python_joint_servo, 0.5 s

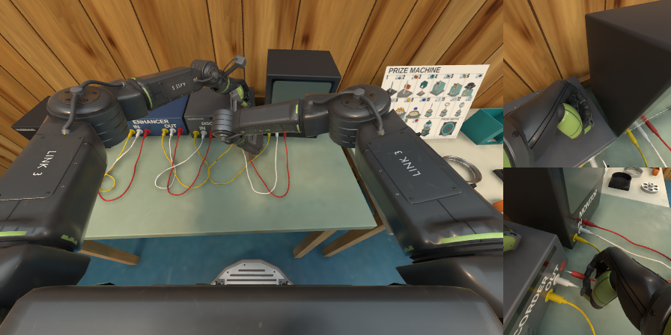R joints 91 -2 -111 74 -112 88 1, 560 16 839, 48 24 -85, 3 -97 -26, 0, tips 17 36 107, 20 52 108, 6 45 64, -10 43 57, -22 41 52. L joints 91 15 -101 52 -74 35 -147, 686 7 925, -7 -51 -86, -99 15 -1, 0, tips 18 -39 105, 20 -50 107, 6 -45 63, -10 -43 56, -22 -41 51. Torso joints 367. Base. Head 0 54. Camera 93 2 1326, 59 0 -81, 0 -100 0
right.servo_j([1.584, -0.032, -1.938, 1.283, -1.959, 1.535, 0.024])
right.gripper.move(0.000)
right.move_thumb(0.017, 0.036, 0.107)
right.move_index(0.020, 0.052, 0.108)
right.move_middle(0.006, 0.045, 0.064)
right.move_ring(-0.010, 0.043, 0.057)
right.move_little(-0.022, 0.041, 0.052)
left.servo_j([1.583, 0.269, -1.770, 0.901, -1.293, 0.615, -2.569])
left.gripper.move(0.000)
left.move_thumb(0.018, -0.039, 0.105)
left.move_index(0.020, -0.050, 0.107)
left.move_middle(0.006, -0.045, 0.063)
left.move_ring(-0.010, -0.043, 0.056)
left.move_little(-0.022, -0.041, 0.051)
torso.move(0.367)
base.move(0.000, 0.000, 0.000)
head.move(0.001, 0.941)

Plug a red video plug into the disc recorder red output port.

right.servo_j([1.541, -0.037, -1.851, 1.165, -1.916, 1.595, -0.130])
right.move_thumb(0.019, 0.042, 0.105)
right.move_index(0.020, 0.048, 0.106)
right.move_little(-0.021, 0.041, 0.052)
left.servo_j([1.562, 0.259, -1.774, 0.887, -1.294, 0.613, -2.579])
left.move_thumb(0.019, -0.047, 0.102)
left.move_index(0.021, -0.043, 0.103)
left.move_middle(0.006, -0.045, 0.062)
left.move_little(-0.022, -0.042, 0.052)
torso.move(0.366)
head.move(-0.001, 0.941)
